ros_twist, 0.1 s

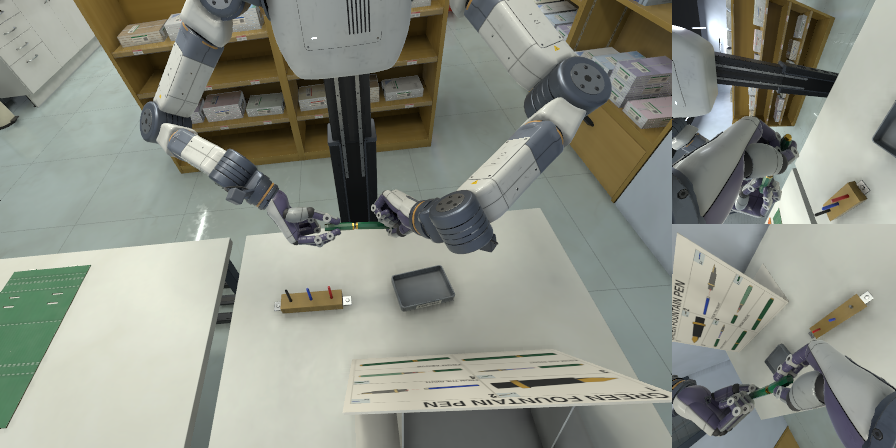R 431 -51 234, -1 99 -14, 49 -12 -86, 5, tips 14 37 125, 24 56 126, 5 59 125, -10 43 56, -22 41 51. L 437 43 212, -7 -63 -78, 100 -6 -4, 0, tips 36 -60 113, 21 -42 66, 5 -40 64, -10 -37 59, -22 -37 55. Base. Camera 863 4 755, -64 -7 -76, 2 99 -11

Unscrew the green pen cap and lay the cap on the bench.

right_twist: {linear: {x: -0.002, y: -0.003, z: 0.004}, angular: {x: 0.00, y: -0.28, z: 0.04}}
right_gripper: {position: 0.000}
right_thumb: {thumb_x: 0.000, thumb_y: 0.000, thumb_z: 0.000}
right_index: {index_x: 0.000, index_y: 0.000, index_z: 0.000}
right_middle: {middle_x: 0.000, middle_y: 0.000, middle_z: 0.000}
right_ring: {ring_x: 0.000, ring_y: 0.000, ring_z: 0.000}
right_little: {little_x: 0.000, little_y: 0.000, little_z: 0.000}
left_twist: {linear: {x: 0.000, y: 0.000, z: 0.000}, angular: {x: 0.00, y: 0.00, z: 0.00}}
left_gripper: {position: 0.000}
left_thumb: {thumb_x: 0.000, thumb_y: 0.000, thumb_z: 0.000}
left_index: {index_x: 0.000, index_y: 0.000, index_z: 0.000}
left_middle: {middle_x: 0.000, middle_y: 0.000, middle_z: 0.000}
left_ring: {ring_x: 0.000, ring_y: 0.000, ring_z: 0.000}
left_little: {little_x: 0.000, little_y: 0.000, little_z: 0.000}
cmd_vel: {linear: {x: 0.000, y: 0.000}, angular: {z: 0.00}}
